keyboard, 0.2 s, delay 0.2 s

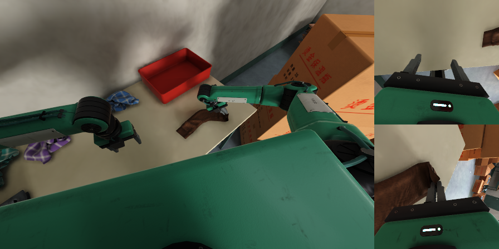R 232 638 451, 67 74 -5, 73 -68 -6, 4. L -234 474 178, 0 100 -1, 92 0 39, 79. Base. Head -14 60. Camera 684, 0 87 50, 100 0 0

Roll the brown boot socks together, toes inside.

R> a3 f3 l4 x2
